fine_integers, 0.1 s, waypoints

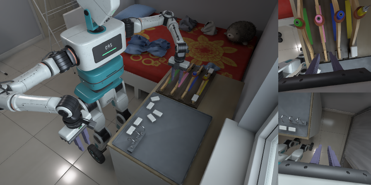R 398 -404 1028, 0 0 -100, 17 -99 0, 26. L 390 356 897, 0 0 -100, 99 14 0, 42. Base. Camera 871 -559 1772, -48 53 -70, 75 66 -2
39828,-40365,102832,-31282,-2694,31,2609,38973,35581,89737,-20593,-23701,-29,4153,0,0,0

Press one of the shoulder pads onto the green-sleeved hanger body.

39854,-40299,102834,-31291,-2831,-8,2609,37793,32137,88437,-22390,-22013,-31,4153,-1,-3,-4
